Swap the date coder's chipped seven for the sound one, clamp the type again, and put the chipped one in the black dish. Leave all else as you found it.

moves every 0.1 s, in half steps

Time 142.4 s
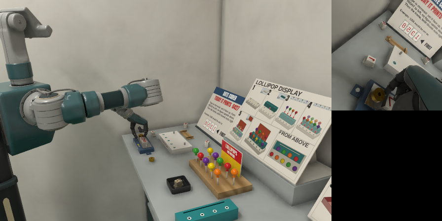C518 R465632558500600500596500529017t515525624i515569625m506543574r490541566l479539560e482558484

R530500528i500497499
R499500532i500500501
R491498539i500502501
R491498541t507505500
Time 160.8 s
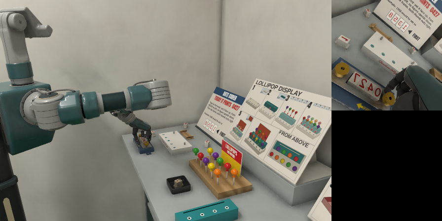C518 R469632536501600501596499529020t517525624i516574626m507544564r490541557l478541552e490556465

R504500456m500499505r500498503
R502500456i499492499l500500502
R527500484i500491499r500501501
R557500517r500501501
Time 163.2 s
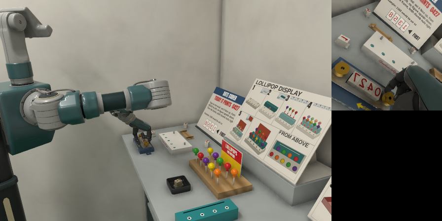C518 R469632536501600500596499529019t517525624i515575626m507543574r490540565l478540559e490555465

R503500458t498499500i500495500
R503500458t498499500i500492499
R529500484i500491499
R557500515
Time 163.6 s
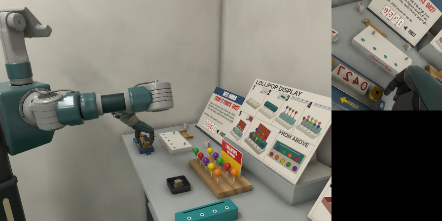C518 R473632530500600500596499528017t515524624i515569625m507543574r490540566l478540559e491555458

R536500529i499500500
R495500532i500502500
R479498536
R479498536t506501500
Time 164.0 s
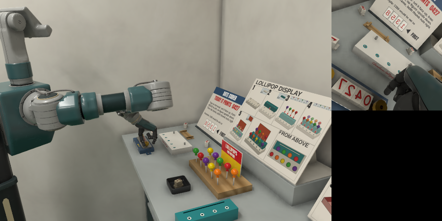C518 R475632536500600499596500529023t508518624i515569625m507543574r490540566l478540559e491555461

R464498519t510505500
R450498492t509508499
R466498473t503504500
R497498466t499500500
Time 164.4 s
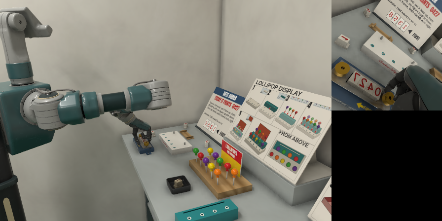C518 R469632536501600500596499529019t518525624i515574626m507543574r490540566l478540559e490556465

R503500458t498499500i500495499e509494467
R501500458t498499500i500492499e509494467
R529500484i500491499e506496470
R557500515i500495500
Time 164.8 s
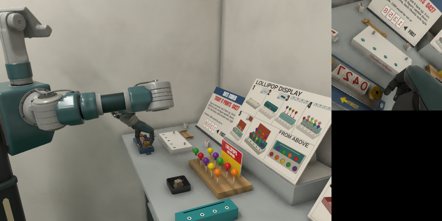C518 R475632530501600500596499528017t515524624i515568625m507543574r490540566l478540559e491555458

R536502529i500500501
R495500532i500502500
R481498535
R481498537
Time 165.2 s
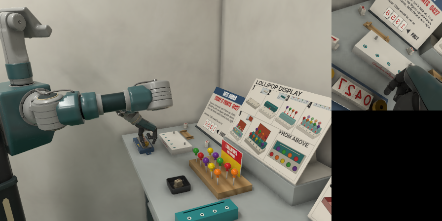C518 R476632536500600499596500529023t508518624i515569625m507543574r490540566l478540559e491555462

R464498519t509505500
R450498494t509509500
R466498473t503504500
R497498466t499501500
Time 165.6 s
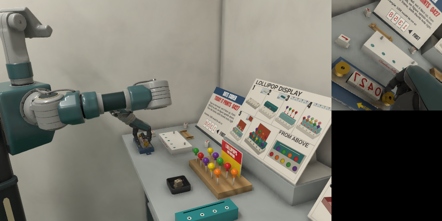C518 R469632536501600500596499529019t517525624i516575626m507543574r490540566l478540559e490555465

R504500456t498499500
R497500460t498499500i499492500
R504498496i500491499
R517498536
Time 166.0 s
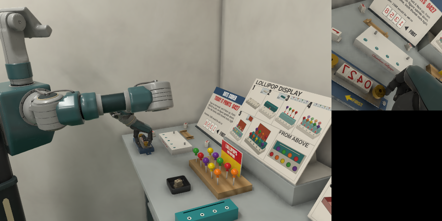C518 R471632531500600500596500528016t515525624i515569625m507543574r490540566l478540559e491555460

R513500535i500499500
R503500514
Ri500501500
R498498498i500501500
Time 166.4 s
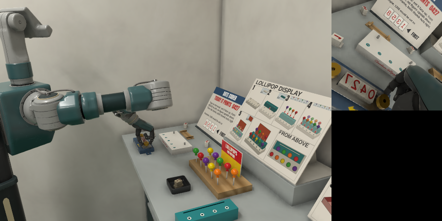C518 R473632535500600500596500528016t515524624i515568625m507543574r490540566l478540559e490555462

R502498498
R523500488
R540500481
R518498495
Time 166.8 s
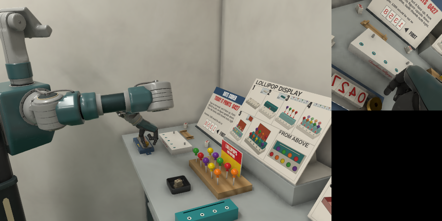C518 R478632532500600500596500528019t514522625i515569625m507543574r490540566l478540559e491555458

R488498519
R479500534t502503500
R481498537
R466498517t509506500e492496529
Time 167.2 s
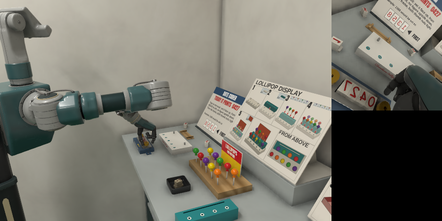C518 R475632537500600500596500529023t510518625i515569625m507543574r490540566l478540559e490556463

R450498494t509509499
R466498475t503504499
R497500466t499500500
R504500456t498498500i500495499
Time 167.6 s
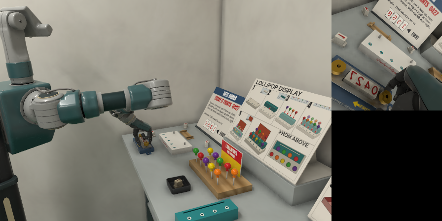C518 R470632533501600500596499529019t517526624i515576626m507543574r490540566l478540559e490555464

R501500458t498498500i500492499
R529500484i500491499
R557500515i500496499
R536500531i500501500
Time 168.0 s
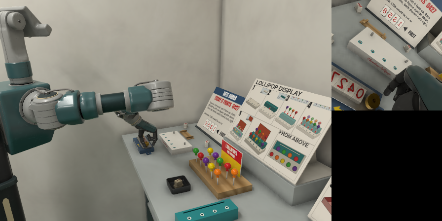C518 R476632531500600500596500528016t515524624i515567625m507543574r490540566l478540559e492555457

R495500532
R479498534
R481498537
R466498519t509505500
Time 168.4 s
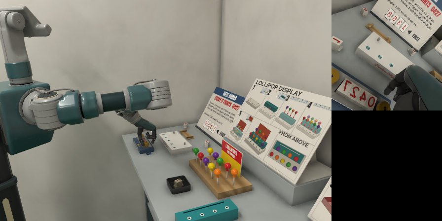C518 R474632538500600500596500529023t511518625i515569625m507543574r490540566l478540559e490555463

R450498494t509508500
R466498473t504505500
R495498465t500501500
R504500456t498499500
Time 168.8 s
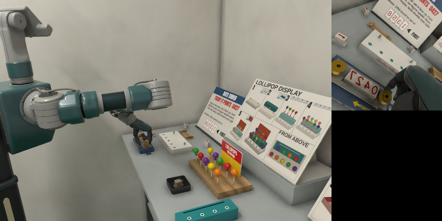C518 R470632535501600500596499529019t517526624i516576626m507543574r490540566l478540559e490555464

R501500458i500492499
R529500484i500491499
R557500515i500496499
R536500531t499500500i499500500
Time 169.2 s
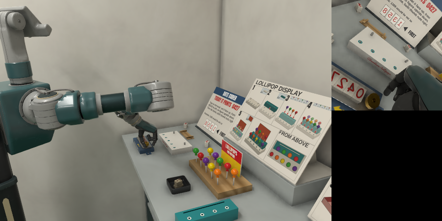C518 R478632531500600500596500528016t516524624i515567625m507543574r490540566l478540559e492555457

R495500534i500502500
R481498535
R481498535t506501500
R464498517t510504500e492494529
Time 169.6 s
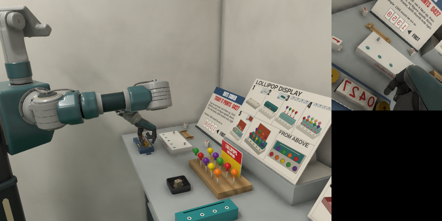C518 R474632538500600500596500529023t511518625i515569625m507543574r490540566l478540559e490555463

R448498494t510508500e494494520
R466498475t504505500
R497498468t499501500
R504500456i499495500
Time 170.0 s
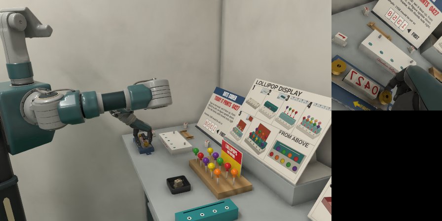C518 R470632534501600500596499529019t517525624i515576626m507543574r490540566l478540559e490555464

R502500456t498499500i499492499
R529500484i500491499
R559500515i500496500
R536502529i500501500
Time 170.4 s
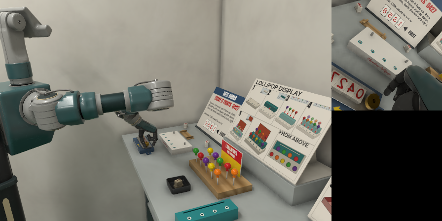C518 R477632531500600500596500528016t515525624i515568625m507543574r490540566l478540559e492554457

R493500532
R479498534
R481498537
R464498519t509504500
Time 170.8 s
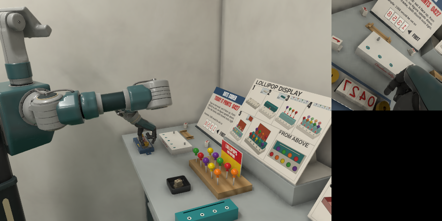C518 R474633538500600500596500529023t511518625i515569625m507543574r490540566l478540559e490555463

R450498494t509508499
R466498473
R497498466t499501500
R504500456i500495500
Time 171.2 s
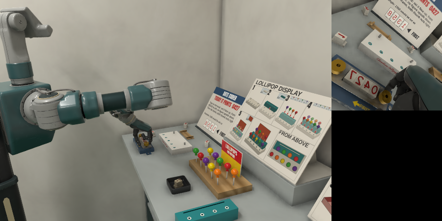C518 R470632533501600500596499529020t516525624i515576626m507543574r490540566l478540559e490555464

R501500458i500492499
R529498486t499499500i500492499
R557500515i500497499
R536502529i500501500
